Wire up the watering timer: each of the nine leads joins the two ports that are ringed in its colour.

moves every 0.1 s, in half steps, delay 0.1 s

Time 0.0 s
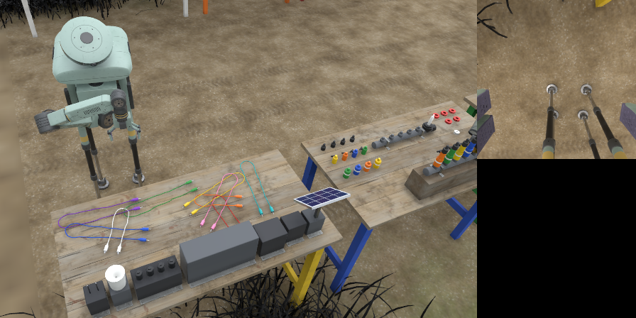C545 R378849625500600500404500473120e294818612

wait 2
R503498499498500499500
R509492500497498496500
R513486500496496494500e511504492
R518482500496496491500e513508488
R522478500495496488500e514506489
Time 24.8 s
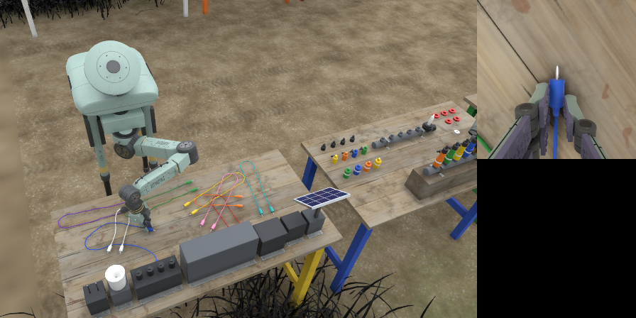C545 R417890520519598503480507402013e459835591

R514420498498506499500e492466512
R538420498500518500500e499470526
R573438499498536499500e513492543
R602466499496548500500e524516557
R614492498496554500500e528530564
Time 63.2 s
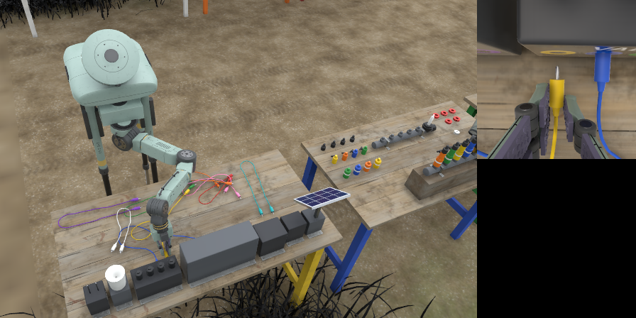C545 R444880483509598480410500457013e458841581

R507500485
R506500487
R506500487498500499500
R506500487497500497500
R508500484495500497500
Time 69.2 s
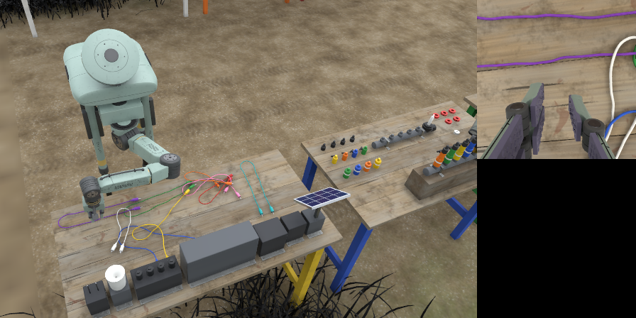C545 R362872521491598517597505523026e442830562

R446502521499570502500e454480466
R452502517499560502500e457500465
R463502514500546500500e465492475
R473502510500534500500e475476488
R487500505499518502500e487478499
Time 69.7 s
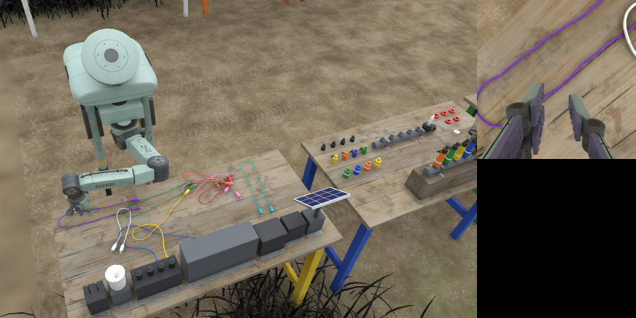C545 R350873526500598519596505471026e430826553

Re497492501
R500500500502500501500
hold
hold
hold
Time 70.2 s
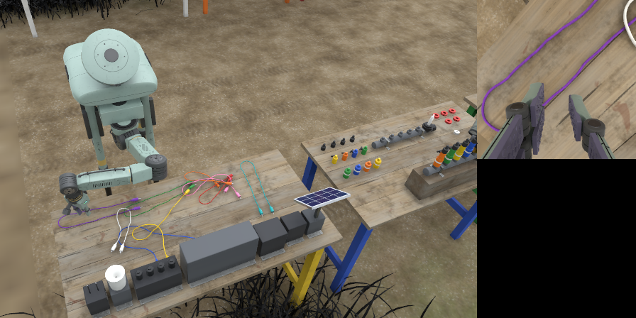C545 R348873527501598520593506463026e429823553

B500502500
B500505500
B500508500
B500512500
B500516500
B500520500
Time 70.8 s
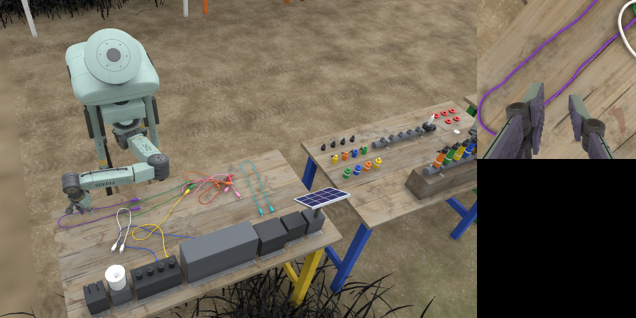C545 R351873528501598520593506463026e432823554

R502500501 B501522501
B501525501
B501527500
B501531500
B501533501
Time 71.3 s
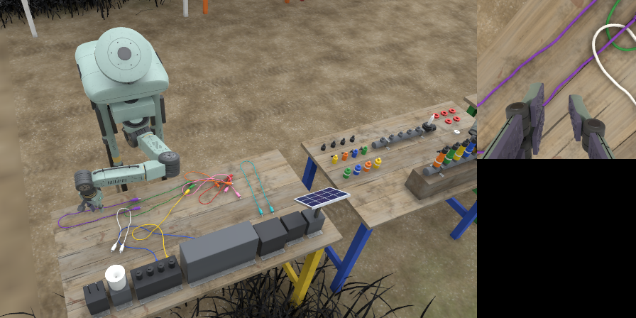C545 R363873533501598520593506463026e444823559

B501536501
B501537500
B501540500
B501541501
B501543501
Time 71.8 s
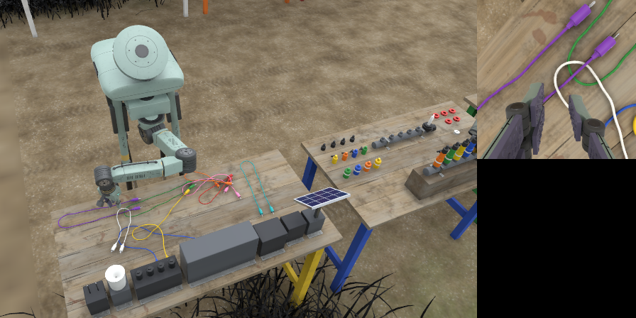C545 R382873540501598520593506464026e462823566

B502544501
B502544500
B501544500
B501545501
B501545501
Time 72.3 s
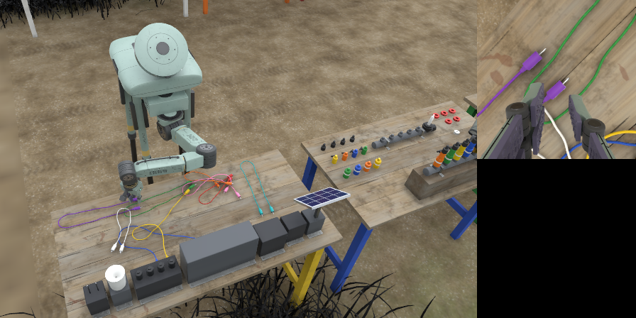C545 R404873549501598520593506464026e484823576

B502544501
B502543500
B501542501
B501541501
B501540501
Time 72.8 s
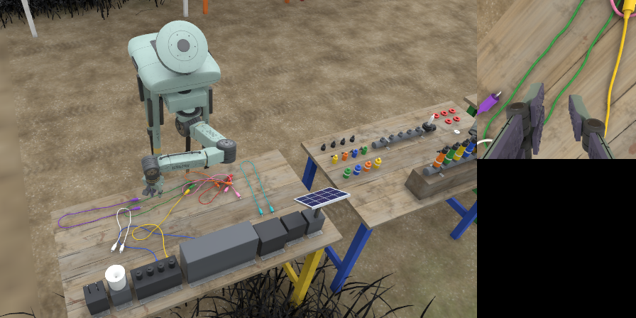C545 R427873558501598520593506464026e507823585

B501538500
B501536500
B501534500
B501531501
B501528501
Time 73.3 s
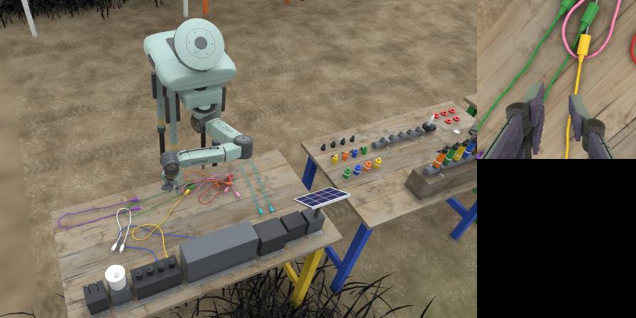C545 R446873566501598519593506464026e526823593

B501525500
B501523500
B500520500
B500516501
B500513500
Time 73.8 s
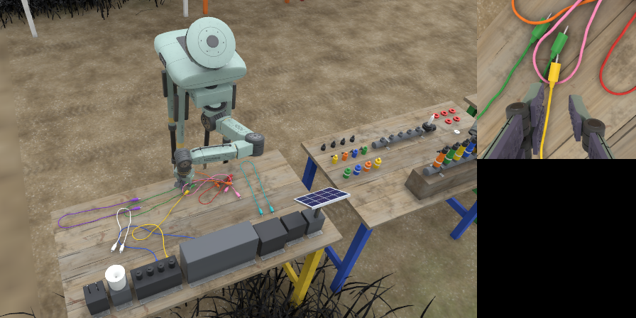C545 R459873571501598520593506464026e539823598

B501510500
B501506500
hold
hold
hold
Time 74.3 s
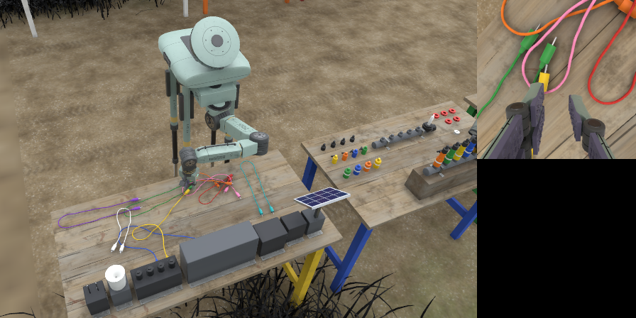C545 R463873573501598520593506464026e543823600

hold
hold
R494500499498486499494
R486500498496468500500
R478502494494450499500e499482506
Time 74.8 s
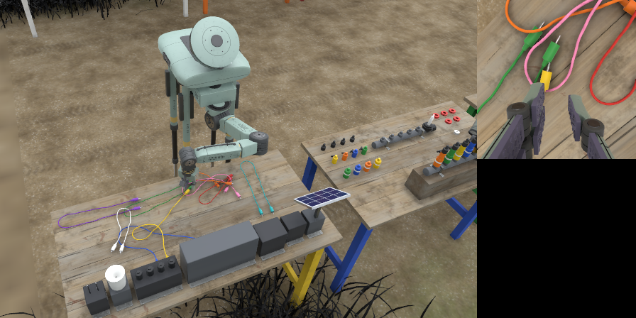C545 R462873572500598519596506471022e543823600

R474502494492436498500e497474507
R470500492492430498500e494468508
R469500492493426497500e491482500
R468502493494424495500e486496491
R468502493492424494500e483506485
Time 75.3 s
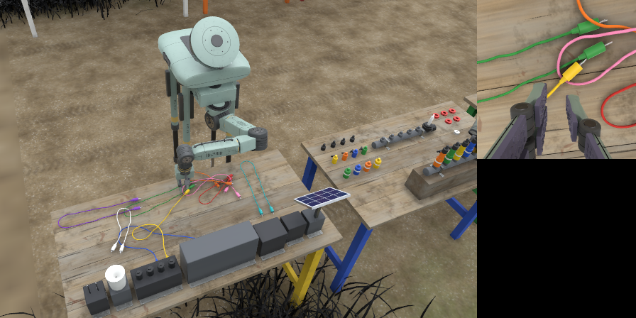C545 R454873571494599509594503533020e542817601

R470500492493426492500e476500484
R470500492495424493500e469488485
R470502492497428492500e467500480
R474502494499436493500e468498483
R482502496498452495500e474490490
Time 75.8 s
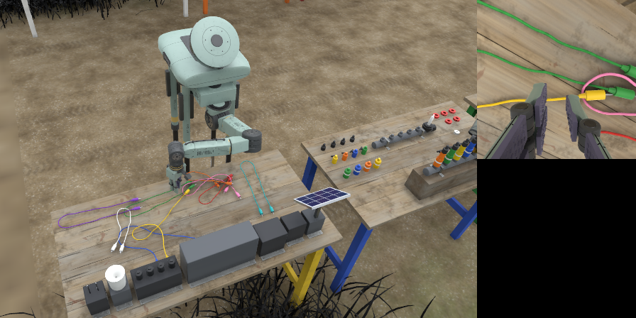C545 R446873569498600501553500585020e534817597

R487500498499468497500
R494498499501484498500
R498500499500494500500
hold
hold
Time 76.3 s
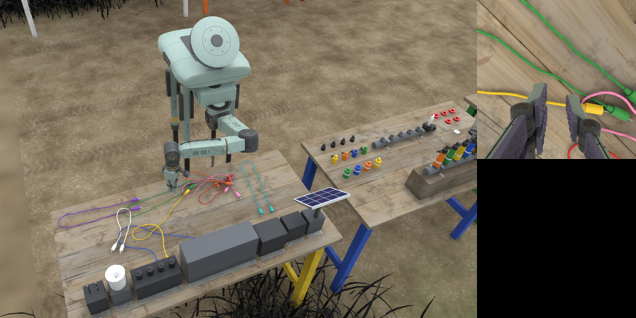C545 R444874568500600500534500594020e530815595

R500504500500514500500
R501510503500528500500
R501516503500544500500e503518495
R503520504500556500500e503522495
R502524505500564500500e503528493
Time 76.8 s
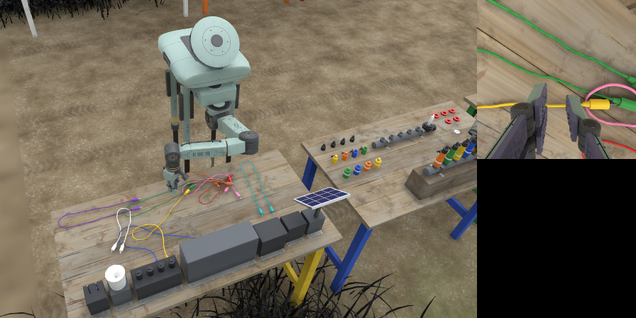C545 R444876569500600500556500583020e531818594

R502526505500568500500e503528493
R502526505500568500500
R503528504498564499500
R501534503498546499500
R501542503500530500500e502520496
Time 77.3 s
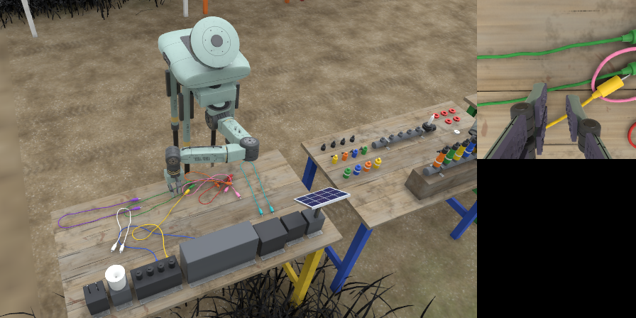C545 R445883570500600500593500536020e532826592

R500540500500516500500e502520496
R500528500e499512497
R499514502e503508499
R500508500e498502499
hold
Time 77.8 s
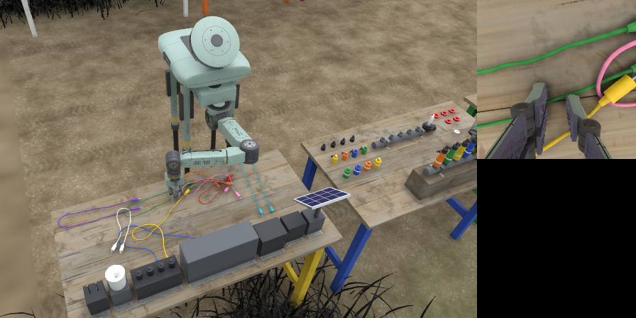C545 R445890570500600499596500527020e533830592

hold
R500508500502500501490
R500508500502500501490
R500508500500498500490
hold
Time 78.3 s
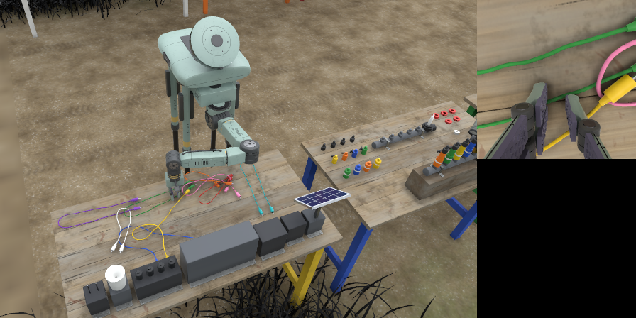C545 R445890570500600500596500526017e533830592

R498506499500500500494
R496506498500500500495
hold
hold
hold
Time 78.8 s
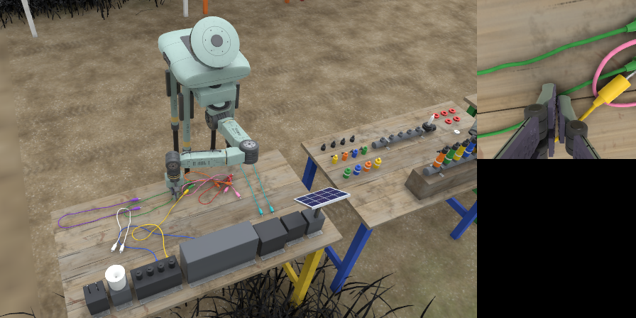C545 R445890570501600500596499526001e532830591

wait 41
R498500499
R498480499
R501458494499504502500
R508444479499520502500
R516448461500536500500
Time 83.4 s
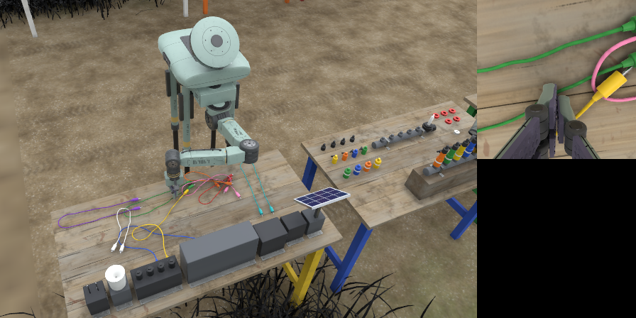C545 R445886570500600500597500525000e532829592

R525468439500556500500e498500499
R530486423500572500500e497508496
R533498418500578500500e493518492
R531500417500578500500e487520489
R529502421498576499500e486512491
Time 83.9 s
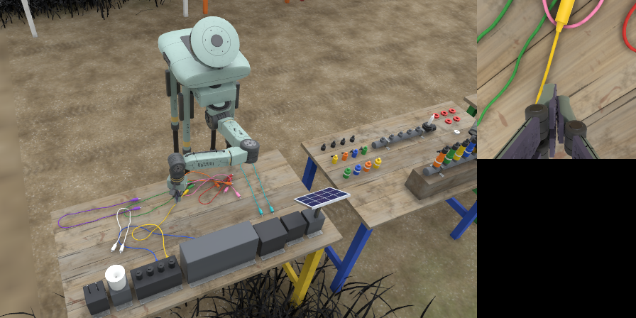C545 R451878553500600500596501472000e532830591

R527502429498568499500e485510490
R521500446498554499500e489504495
R515500465498534499500
R507500481498518499500
hold
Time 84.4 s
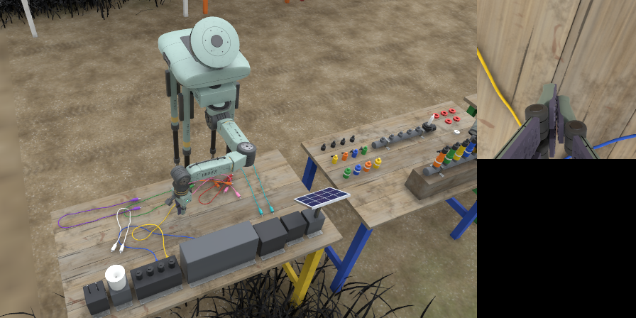C545 R457879536500600501567500426000e528832589

hold
hold
R500480500500500500526
R500456500
R499436502
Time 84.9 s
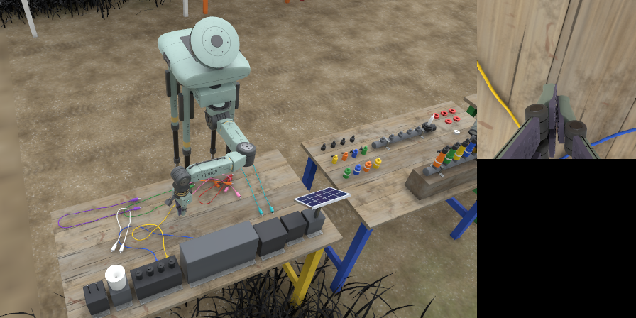C545 R458877535500600500565500424000e528832589

R499432502e489464504
R500442500e491466505
R500458500
R501480498500500500500
hold
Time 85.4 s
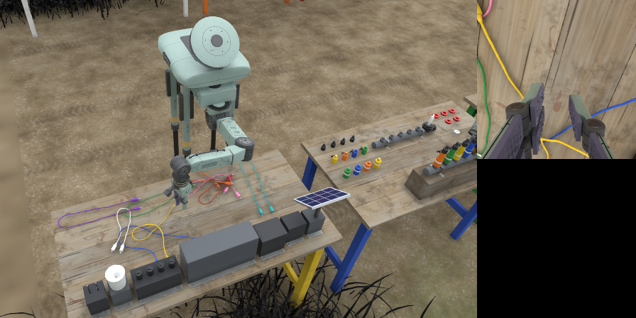C545 R457862536500600500565500424026e525824590

hold
hold
R492508521500494500494
R485518541500484500500
R478530565500476500500
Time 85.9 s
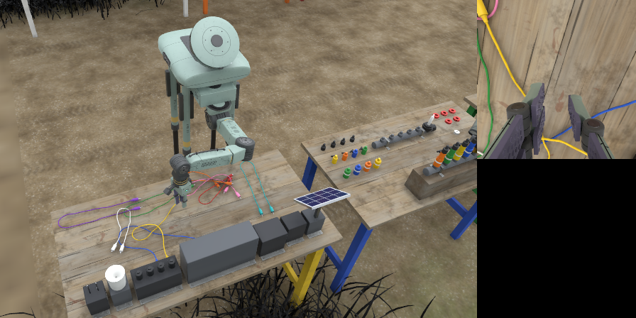C545 R456862538500600500568500426022e526824590

R472538582500470500500e528508511
R470538585500468500500e523502511
R472536582500468500500e516502508
R479528563502476501500
R485518540502484501500
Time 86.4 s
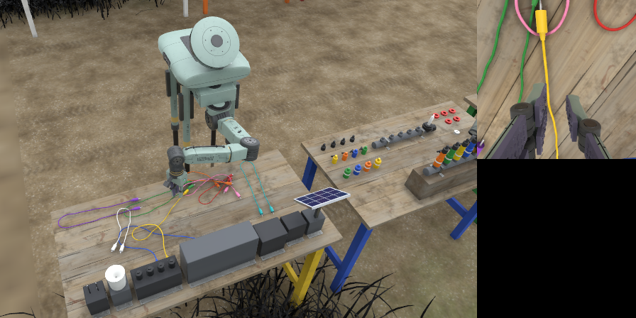C545 R450872559500600499585499447020e532826592

R492510521
hold
hold
hold
hold
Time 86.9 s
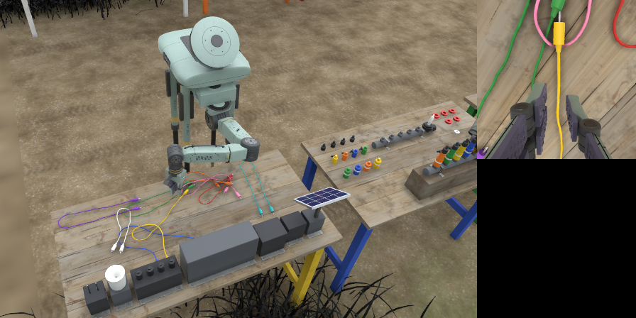C545 R448874563500600500588500452020e533827592

R501524498
R503550499
R503566499e510532498
R503566499e505526498
R502552501
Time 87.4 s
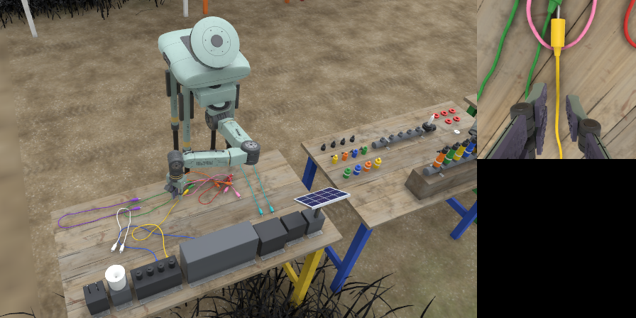C545 R449884563500600500588500452020e534831592

R500534500
R501518498
R500506500
hold
hold
R500502500500500500480
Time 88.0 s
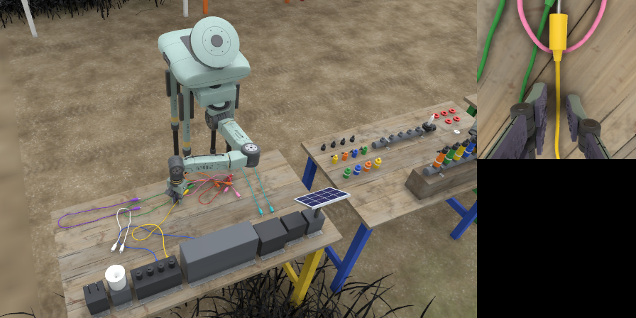C545 R449891563500600500587500452020e534835592

hold
hold
hold
hold
hold
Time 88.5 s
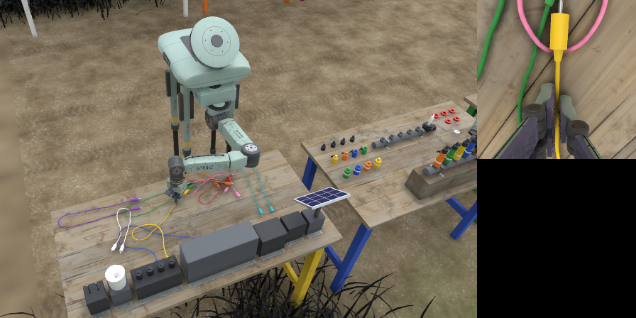C545 R449891563500600500587500452003e534836592

hold
hold
R500488500
R500470500
R502454492500498500500
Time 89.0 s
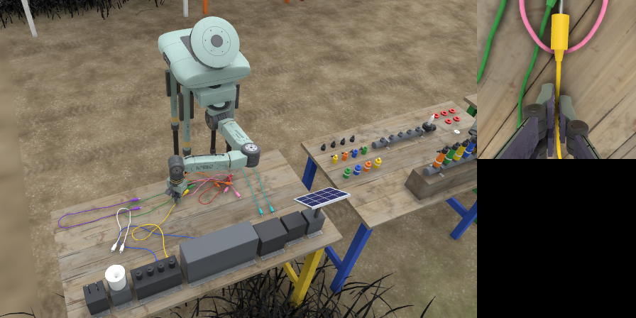C545 R449889563500600500587500452002e534835592

R501448479500492500500e491470500
R504454460500484500500e486472498
R504472440500474500500e479484492
R505488429500470500500e477490491
R507496426500468500500
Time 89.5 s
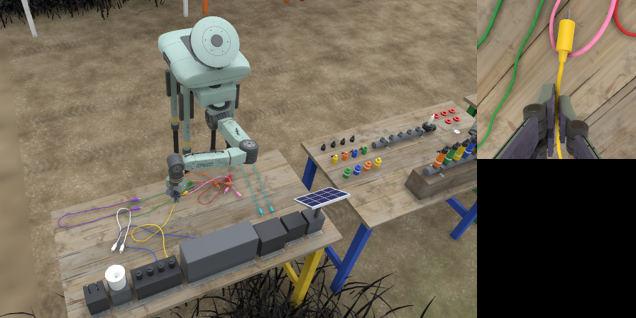C545 R449879553500600500594500465002e531830591

R505500434498472499500
R505502449498478499500
R502502468498486499500
R501500485
hold
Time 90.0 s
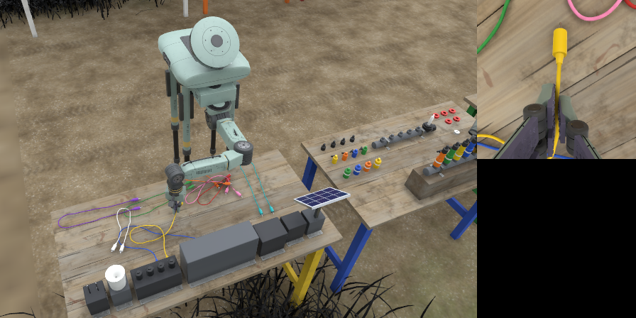C545 R450879539500600500599500484002e525829588

hold
hold
hold
R500480500500500500524
R500458500e497474505
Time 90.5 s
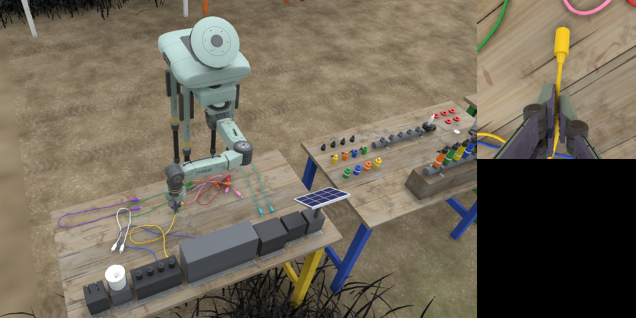C545 R450878539500600500599500484002e525829588

R499438502e493466505
R500432500e490464506
R500444500
R500460500
R500478500
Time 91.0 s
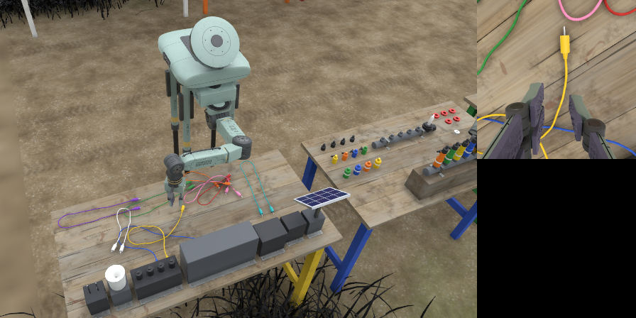C545 R450863539500600500599500484026e523822590

hold
hold
hold
hold
R506514512506498501500
R511528523513496504500
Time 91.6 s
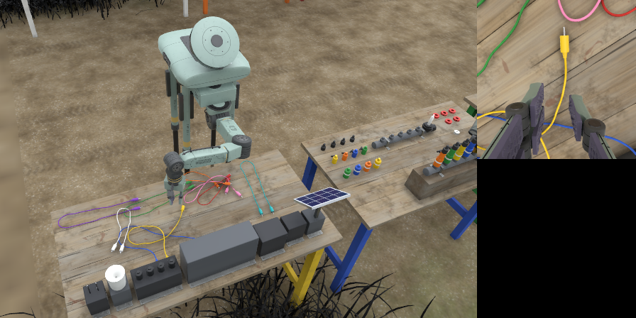C545 R450861539500600500599500484026e522820590

R517542535520496505500
R519546540522496504500e527528504
R515538534518496504500e523510507
R511528523512498503500e518496509
R506514512506500501500e508492506
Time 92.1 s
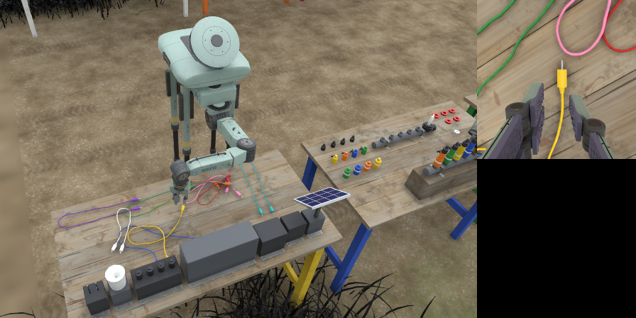C545 R455872548496599517599506489026e528826590

R503504504e503494504
hold
hold
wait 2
R501524498500498500500
R502550496
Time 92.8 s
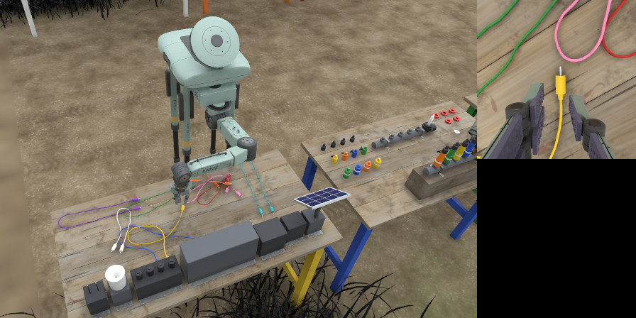C545 R455873549496598518599506489026e529825591

R502564496502498501500e508532497
R501564498e509528500
R502554501500498500500
R500536500
R501518498
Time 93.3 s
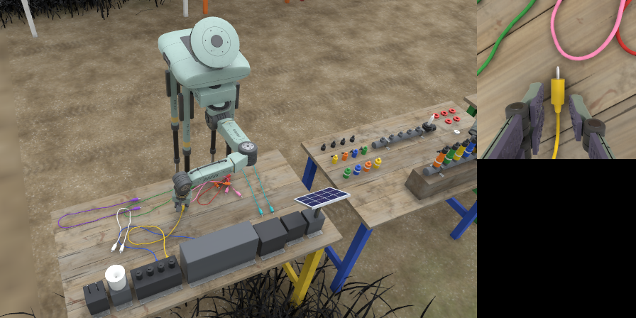C545 R456888549496598519599506491026e531833590

R500506500
hold
hold
R500502500500500500490
R500502500500500500490
R500502500500500500490
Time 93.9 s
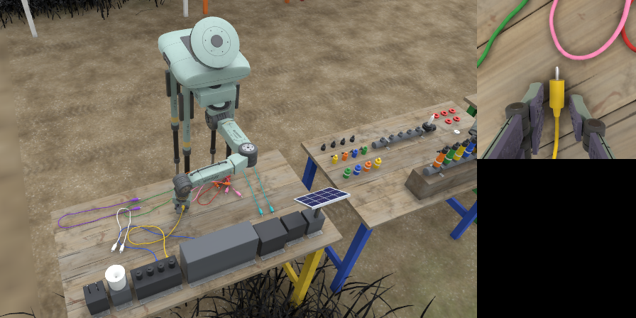C545 R456890549496598519599506491026e531834590

R503502499500500500477
R503502499
hold
hold
hold
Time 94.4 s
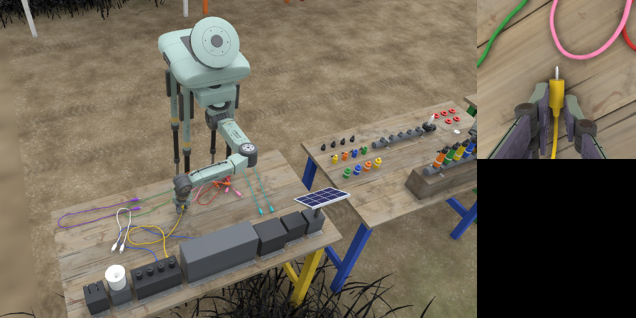C545 R456890548495598519599507491014e531834590

R500488500
R500464500
R504436497501488498500e497464505
R508420493501468498500e502454510
R513428486501448498500e508454515
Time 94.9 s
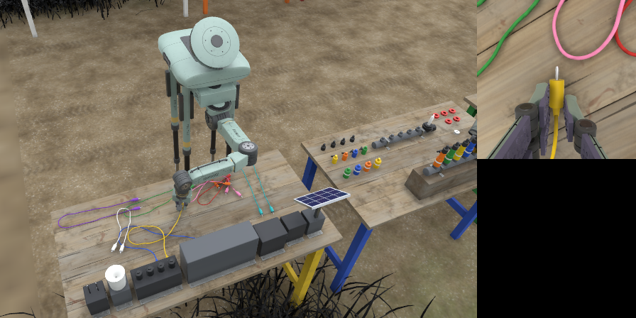C545 R456883548495598519600506494013e531830591

R515454483501432498500e516468517
R518478482502424501500e523480518
R518492482502422501500e526484519
R518498480501422498500e525484521
R518502480501422498500e524484520
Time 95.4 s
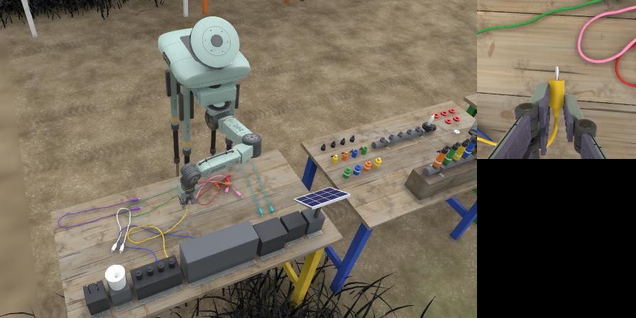C545 R460871544486598513584505554013e536822595

R518502480500422500500e523480522
R518502480502422501500e521480521
R518502482502422501500e517480519
R518502480502422501500e518500513
R520502481502422501500e517504510
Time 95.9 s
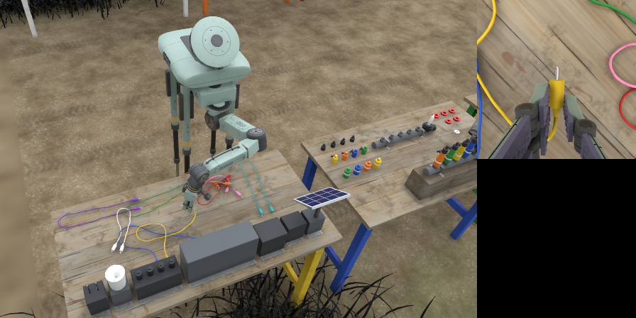C545 R465872538480598502527504596013e541817600

R520502481502420501500e512492512
R518502482500422500500e510502507
R518502480500422500500
R520502481502422501500
R520500481502422501500e502502501
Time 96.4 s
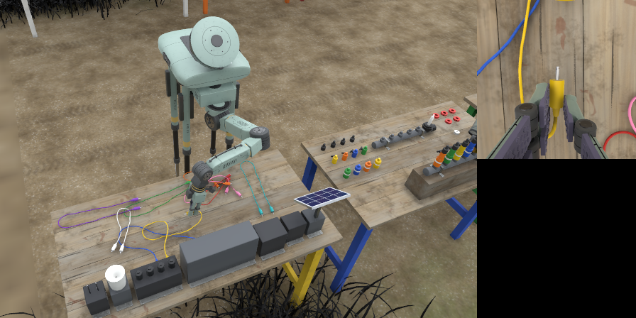C545 R470873533483598489455503589013e545817603

R519500483500422500500
R518504480499422502500e496508494
R520502481499420502500e493504492
R520502481499422502500
R521504479500422500500
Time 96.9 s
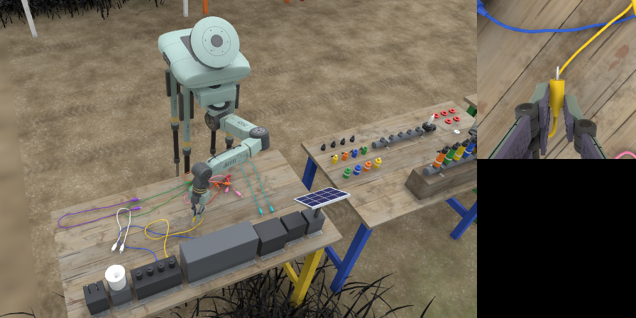C545 R475873528494598480407501536013e544818602

R523506475500420500500e482512482
R527512466499426502500e480520477
R532524451499434502500e474516476
R531528448498452499500e473512478
R525526457498476499500e480516482
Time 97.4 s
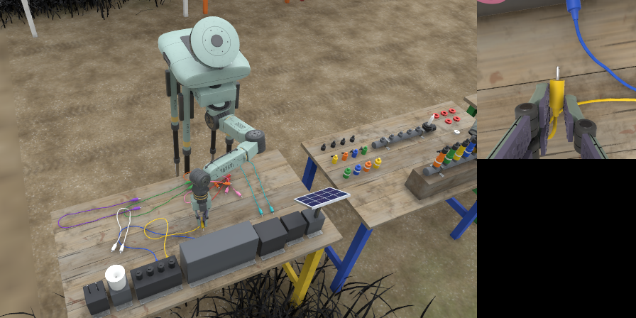C545 R482876519507598481405500467014e538820598

R517516470e491512491
R507508486
hold
hold
hold
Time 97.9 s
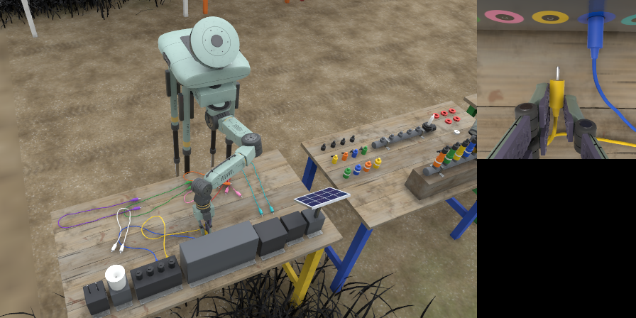C545 R486880512509598481409500458014e535822595

hold
hold
hold
hold
hold
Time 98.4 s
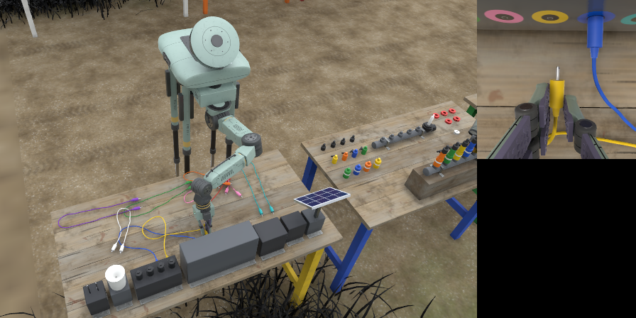C545 R486880512509598481409500458014e535822595

R512500484502498501500
R526500468
R526502468502498501500
R519500474500498500500
R513500477
